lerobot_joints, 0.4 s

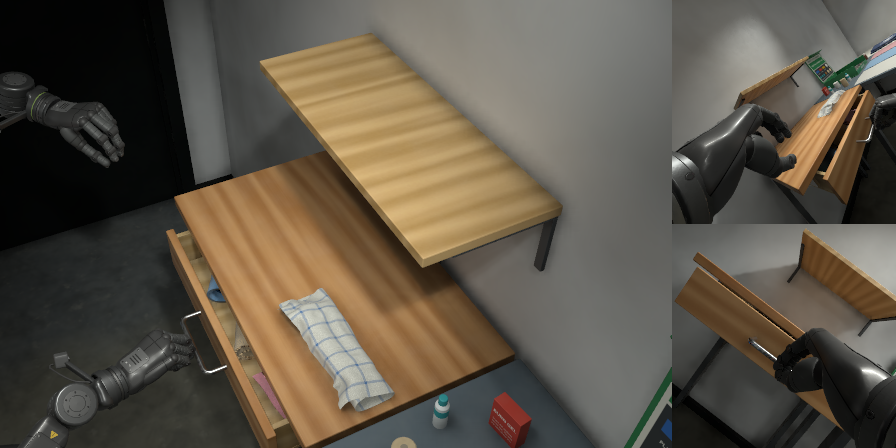R joints 1 17 -33 114 -43 -27 53, 465 -54 702, 67 20 -71, 68 20 70, 0, tips 15 41 124, 24 50 125, 6 48 125, -10 41 60, -21 41 55. L joints 60 93 -65 117 -2 24 82, 458 277 921, 43 -52 -74, -48 56 -67, 26, tips 15 -26 124, 24 -67 125, 6 -67 125, -10 -40 66, -22 -39 59. Torso joints 189. Base. Camera 348 -911 1771, 32 66 -68, 89 -45 -1
{"right_j1.pos": 0.5, "right_j2.pos": 17.3, "right_j3.pos": -33.5, "right_j4.pos": 114.5, "right_j5.pos": -43.1, "right_j6.pos": -26.5, "right_j7.pos": 53.0, "right_grip.pos": 0, "right_thumb_x.pos": 15.5, "right_thumb_y.pos": 41.3, "right_thumb_z.pos": 123.9, "right_index_x.pos": 23.8, "right_index_y.pos": 50.5, "right_index_z.pos": 125.1, "right_middle_x.pos": 5.7, "right_middle_y.pos": 48.4, "right_middle_z.pos": 124.6, "right_ring_x.pos": -9.6, "right_ring_y.pos": 41.0, "right_ring_z.pos": 60.4, "right_little_x.pos": -21.1, "right_little_y.pos": 40.5, "right_little_z.pos": 54.5, "left_j1.pos": 59.6, "left_j2.pos": 92.8, "left_j3.pos": -64.8, "left_j4.pos": 117.0, "left_j5.pos": -1.9, "left_j6.pos": 24.2, "left_j7.pos": 82.2, "left_grip.pos": 27, "left_thumb_x.pos": 15.0, "left_thumb_y.pos": -26.0, "left_thumb_z.pos": 124.4, "left_index_x.pos": 23.8, "left_index_y.pos": -67.2, "left_index_z.pos": 125.3, "left_middle_x.pos": 6.2, "left_middle_y.pos": -67.1, "left_middle_z.pos": 124.9, "left_ring_x.pos": -10.1, "left_ring_y.pos": -40.3, "left_ring_z.pos": 65.7, "left_little_x.pos": -21.6, "left_little_y.pos": -39.1, "left_little_z.pos": 59.3, "t1.pos": 189.4, "forward.pos": 0.0, "left.pos": 0.0, "turn_left.pos": 0.0}

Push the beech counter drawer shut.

{"right_j1.pos": 3.9, "right_j2.pos": 15.6, "right_j3.pos": -33.4, "right_j4.pos": 111.7, "right_j5.pos": -41.8, "right_j6.pos": -28.3, "right_j7.pos": 52.1, "right_grip.pos": 0, "right_thumb_x.pos": 15.8, "right_thumb_y.pos": 44.6, "right_thumb_z.pos": 123.0, "right_index_x.pos": 23.2, "right_index_y.pos": 48.6, "right_index_z.pos": 124.4, "right_middle_x.pos": 5.7, "right_middle_y.pos": 48.8, "right_middle_z.pos": 125.0, "right_ring_x.pos": -9.7, "right_ring_y.pos": 41.2, "right_ring_z.pos": 60.3, "right_little_x.pos": -20.8, "right_little_y.pos": 40.6, "right_little_z.pos": 54.5, "left_j1.pos": 59.6, "left_j2.pos": 92.7, "left_j3.pos": -64.8, "left_j4.pos": 117.0, "left_j5.pos": -1.9, "left_j6.pos": 24.2, "left_j7.pos": 82.2, "left_grip.pos": 27, "left_thumb_x.pos": 15.0, "left_thumb_y.pos": -26.0, "left_thumb_z.pos": 124.2, "left_index_x.pos": 23.9, "left_index_y.pos": -67.1, "left_index_z.pos": 125.3, "left_middle_x.pos": 6.3, "left_middle_y.pos": -67.1, "left_middle_z.pos": 125.0, "left_ring_x.pos": -10.2, "left_ring_y.pos": -40.2, "left_ring_z.pos": 65.7, "left_little_x.pos": -21.1, "left_little_y.pos": -39.0, "left_little_z.pos": 58.5, "t1.pos": 189.4, "forward.pos": 0.0, "left.pos": 0.0, "turn_left.pos": 0.0}
